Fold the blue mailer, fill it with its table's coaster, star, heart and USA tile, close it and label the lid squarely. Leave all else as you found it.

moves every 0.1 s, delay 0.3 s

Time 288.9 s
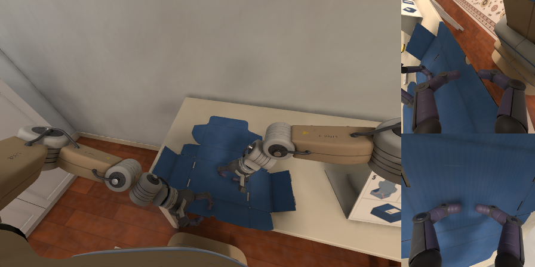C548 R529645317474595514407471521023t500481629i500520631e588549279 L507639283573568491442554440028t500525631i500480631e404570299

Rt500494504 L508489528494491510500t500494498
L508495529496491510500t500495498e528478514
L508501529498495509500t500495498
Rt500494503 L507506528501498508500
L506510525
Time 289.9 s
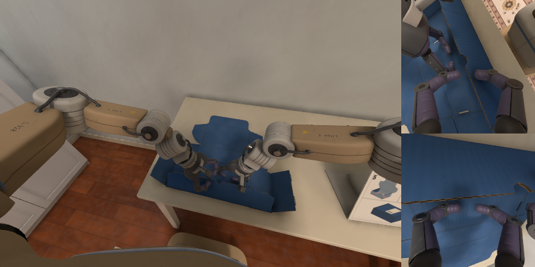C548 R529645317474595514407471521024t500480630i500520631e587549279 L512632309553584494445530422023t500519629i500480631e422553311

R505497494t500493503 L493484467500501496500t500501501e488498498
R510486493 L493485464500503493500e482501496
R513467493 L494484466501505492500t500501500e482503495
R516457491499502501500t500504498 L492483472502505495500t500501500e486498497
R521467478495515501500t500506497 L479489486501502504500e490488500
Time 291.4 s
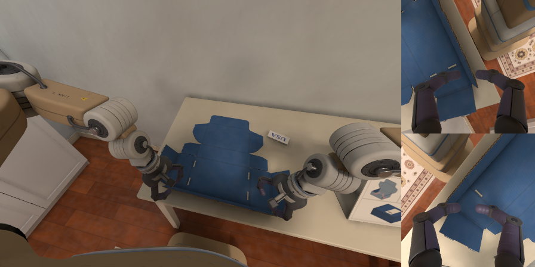C548 R555625286480598508463485592025t500479630i500520631e616538264 L476623298528596496440514421025t500521630i500480631e407537308

hold
R499500498 L500500498
hold
hold
hold
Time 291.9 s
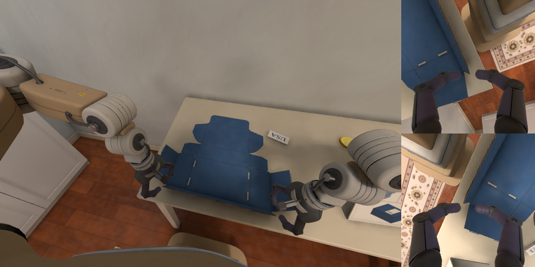C548 R559624280482598504481492598025t500479630i500520631e620537261 L469624300519598496441508420025t500521630i500480631e407535308

R497513498500501500500t500503500i500495500e496507504 L500514503500501500500t500495500i500505500
R496525498500503500500 L500526507500503500500
R497527499t500503500i500495500 L500527505i500505500
R498522498t500503500i500495500 L500522500t500497501i500505500
R500516497500500500500t500503500i500495500 L500516497i500505500e507508502
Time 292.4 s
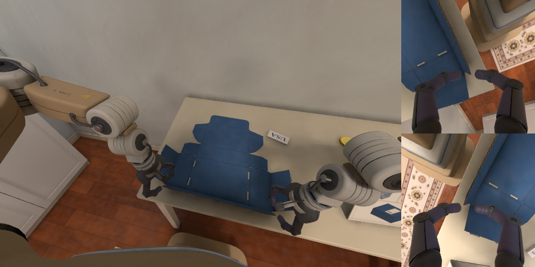C548 R558627280481598504482492598021t500480630i500518631e619538262 L469627301518598495440507420020t500519630i500482631e407537308

R500509497t500504500i500495500 L500510497t500497500i500505500e506504502
R499504498t500504500i500495500 Lt500496500i500505500e504504501
Rt500504500i500495500 L500501499t500496500i500505500
R500499502500498500500t500504500i500498500 L500499502501502500500t500501499i500501499
R501496506501496500500t500502498i500496497 L502497506501504500500t500496496i500508495
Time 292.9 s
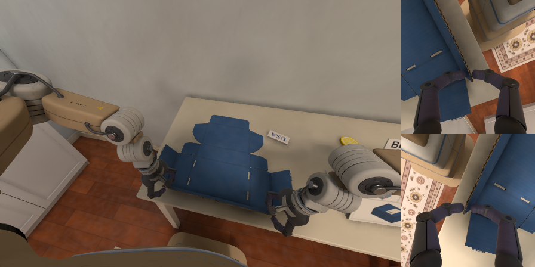C548 R558636280481598504484492598009t500485630i500511631e618545262 L469636302518598495439507421008t500514630i500489631e408543308

R500495512502494499500t500506494i500488492 L505495510501506500500t500491493i500515489
R499494515502491499500t500510492i500482487 L508493512501509500500t500488492i500519487
R496493518502485499500t500511493i500482488 L512493514503515499500i500517488
R493493519504478499500t500511495i500483489 L516493514505522499500t500489495i500517489
R490494518506470498500i500483489 L518494511506529499500
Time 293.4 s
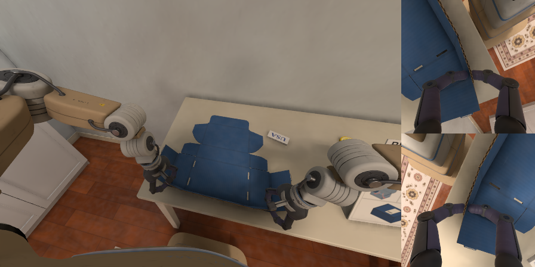C548 R558635284481598505477491597002t500488628i500507629e618544263 L471635306518598495434509426002t500511628i500493629e408542309

R486494517507465498500t500511495 L521494508507535499500i500517489e531491507
R481495515507462498500t500511494i500482488 L524495504507539498500
R478497512507461499500e473493518 L526496500507539498500
R476498509504460500500e470495518 L526498496503539498500
R474499506500460502500e467498518 L525499492499540498500
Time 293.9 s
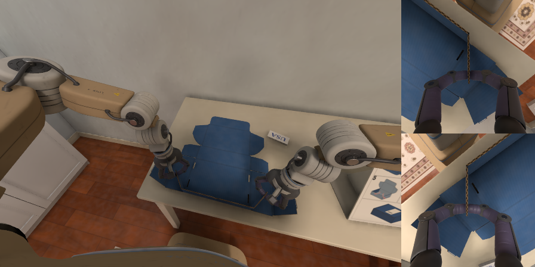C549 R554631295481598504433484572000t500490629i500505630e612540268 L480631313518598495406516469000t500509628i500495630e417538311

R474501501496461505500e466501515 L523501489494539498500
R475503497493463508500e464503515 L521503486490537497500t500489493i500518486
R478503495491466509500i500481485e460505515 L518503485488534496500
R480504494491471510500e459508513 L514504484487530496500
R481505494491476510500 L513504485487524496500
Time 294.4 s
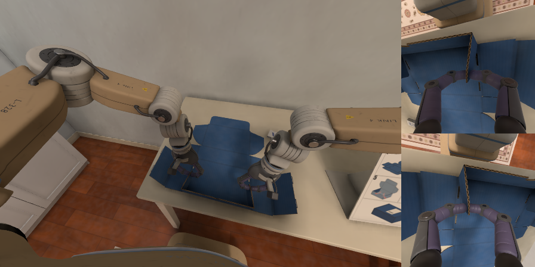C549 R541630299478597490402479508000t500490629i500506631e598536275 L493631311514597481410521539000t500510629i500494631e433534312

R484505493491481510500i500480483 L512505486487518496500i500519484
R486505493491486509500 L510505487488514496500
R488505494492489508500 L508504488489511497500
R490503495495493505500 L507503490493507498500
R490502495497497503500 L507501491496503498500
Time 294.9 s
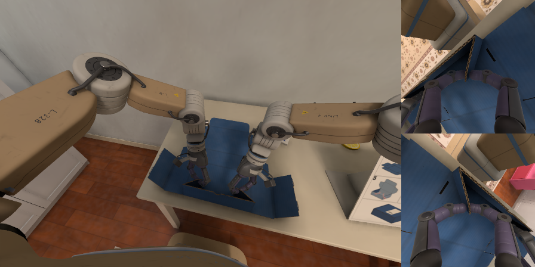C549 R533633296474589463413462468001t500489629i500507632e582538280 L499633305505589455438538569001t500510629i500493632e451537310

R492502494498500502500
hold
hold
hold
hold
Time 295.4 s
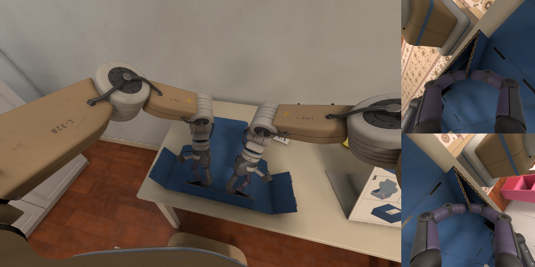C549 R530633297473585455420454461002t500488629i500507633e573540281 L502633305503585448447545572002t500512629i500493632e460540307

R502499497503509496500t500509496i500486490 L497499496504492502500t500491496i500513490
R510495501507517492500t500502499i500496498 L493495504510484504500t500498499i500503498
R518494503509526488500t500498500i500501500 L486494511514474506500t500502500i500499500
R525493505512534486500t500496500i500504500 L480493515516466507500t500504500i500497500e464494509
R528493503512541487500t500493501i500510499 L476493515517460506500t500508501i500491499e460495507
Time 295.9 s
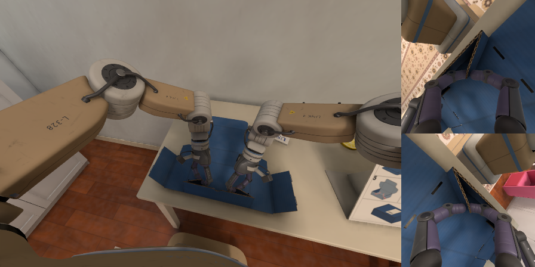C549 R531632298473588461416459465002t500488629i500507633e575540281 L502632306505588453442541571002t500512628i500493632e457539308

R527492499510543490500t500488502i500515499 L476492512515458504500t500512502i500486499e463498504
R524487496507538493500t500491502i500511499 L478487508510461502500t500509502i500489499
R519481495505531496500t500496500i500506499e518490492 L481481505506468501500t500502500
R512475494502521498500t500503499 L487474502502479501500t500497500
R508473498500511499500 L492473502500489501500
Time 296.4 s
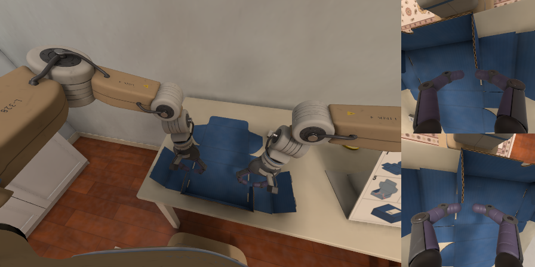C549 R545628302479598497405480522023t500477630i500517632e599537275 L492628315517598487406520526022t500523630i500483631e433534312

R511485513501501499500t500503500 L497485516502499500500
R516500528504493497500 L499501532505508500500
R520508537505489497500 L500508542506512500500
R521509537506488497500 L499509543507512500500
R523511534506490497500 L496511541507509500500
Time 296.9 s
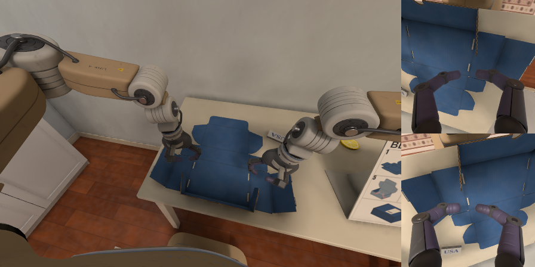C548 R552618307482598506412481543025t500479630i500521631e606529271 L487618323519598497402519504025t500521630i500479631e424528312

R525514531505492497500 L494514538505507500500e527513502
R526518527504496498500 L490518536504504500500e528517502
R526519522 L488519532e529520500
R517513512 L490513518502500500500
R505505501 L496505503
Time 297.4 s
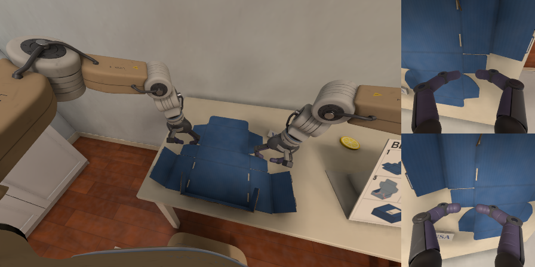C549 R564624326485598512405483525025t500479630i500521631e603531273 L486624346519598503404517523025t500521630i500479631e429530312

hold
hold
hold
L498502493
hold
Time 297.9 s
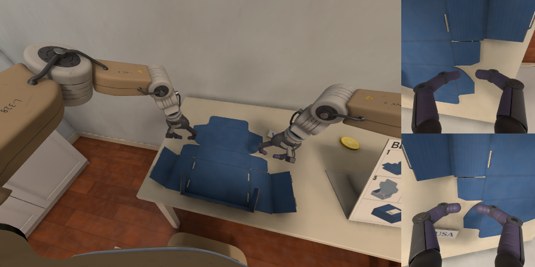C549 R570628332486598514405483524025t500479630i500521631e602535273 L483628355519598506404517524025t500521630i500479631e432533312

hold
L498502492
L499502491
L499502491
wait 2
R503514491500499500500 L492515489
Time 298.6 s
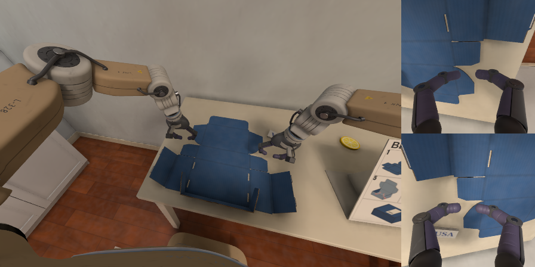C549 R570628332486598514405483524025t500479630i500521631e602535273 L483628354519598506404517523025t500521630i500479631e432533312

R506528487501498500500 L486528486500500500500
R506534489 L488534490
R504533493 L492533495
R501527495 L497527496
R500519496 L498518495
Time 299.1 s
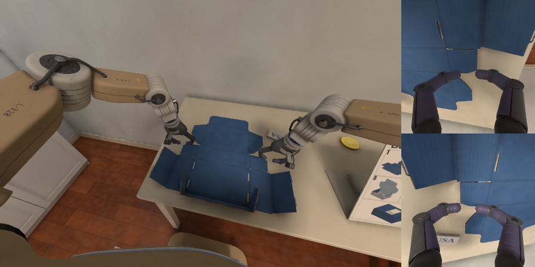C549 R572636330485598514404482522025t500479630i500521631e603538273 L480636352519598506404517524025t500521630i500479631e429537312

R497510496 L500510494
R496505495 L502506494
R493502496 L505502493
R491501496e476506510 L507501491499500500500
R493497495 L504498492
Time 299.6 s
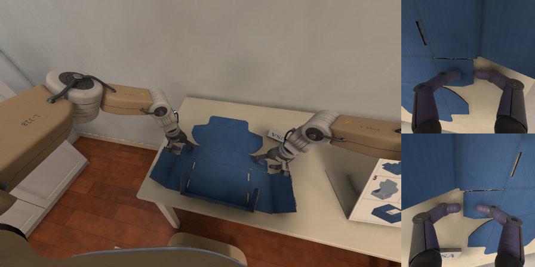C549 R572646331485598514404482522025t500479630i500521631e601547273 L480646352519598506404517523025t500521630i500479631e431545312

R496493495 L502493493
R497489496 L502489493
R495485496t500504499 L504485492499500499500t500497499
R491481496501500505500 L507481491498500495500t500496498
R487478496502499511500t500505498 L510479490497501490500
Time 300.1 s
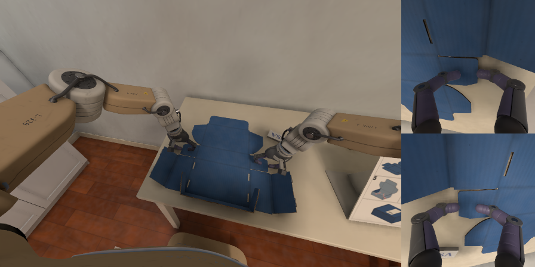C549 R570644331486598514404483522028t500476631i500521631e600545274 L482644352519598506404517523028t500524631i500479631e433545312

R482478498502499514500t500506497 L515478488496501486500t500494497
R478481499502499515500t500507497 L520480488495501485500t500493497
R474484501503499516500t500508498 L524484487495501485500t500492498
R473490500503500515500t500506500 L526490487496501486500t500493500
R472495500502500510500 L525496487497500491500
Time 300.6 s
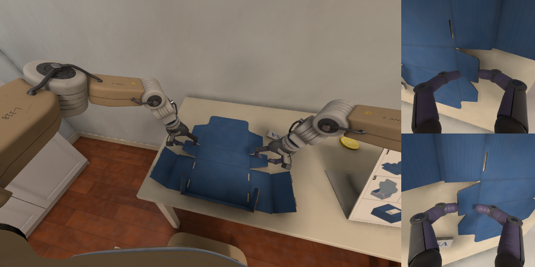C549 R566633332472595518407469522028t500476629i500521631e606541272 L486633351533594504408531522029t500525629i500479631e425541312

R472499501t500498503 L525499487t500502504
R473504501t500496505 L525503488t500505505
R474507501t500495505 L524506490t500504504e537509500
R478510501t500496503 L520511490t500504503e536511499
R482513500t500496502 L516513492
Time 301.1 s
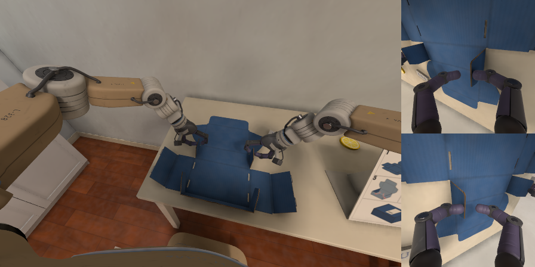C549 R552628335457588521414453519020t500484628i500521631e607543271 L500628347547588499414546521021t500517628i500479631e424542312

R484516499499500498500 L513516492500500501500t500502501
R486517498499500496500t500498500 L512516492501500503500t500502500
R489516497499501494500 L508517492502500506500
R492516496498501493500 L505516493502500507500
R494515494498500493500 L503515492501500507500
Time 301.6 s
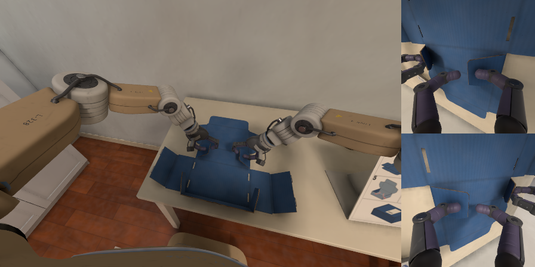C549 R541635338458589520413455520026t500478632i500521631e597547275 L511635344546589499414546521025t500521631i500479631e435546312

R494513493498499493500 L502514492501500507500
R496509493t500500499 L500509492t500500499
L499503492500500502500
L498502490
Rt500501500
